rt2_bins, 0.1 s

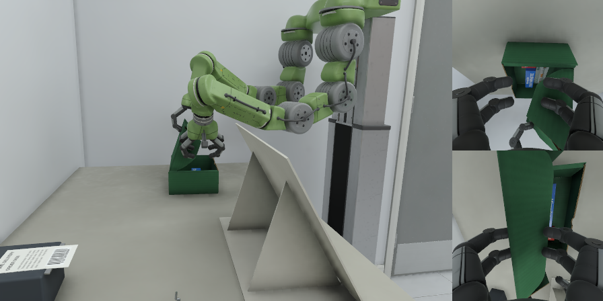R 558 43 187, 23 0 -97, -97 2 -23, 45, tips 18 -30 131, 18 31 131, -18 30 130, -18 -30 131. L 518 177 139, -1 -57 -82, 100 -2 0, 44, tips 18 30 130, 18 -30 130, -18 -29 130, -18 30 131. Base. Camera 594 1236 364, -14 -97 -20, -99 14 1

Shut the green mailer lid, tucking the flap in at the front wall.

0 125 128 125 128 126 128 166 128 128 128 128 128 128 128 128 128 128 128 128 126 128 126 128 128 128 166 128 128 128 128 128 128 128 128 128 128 128 128 128 128 128
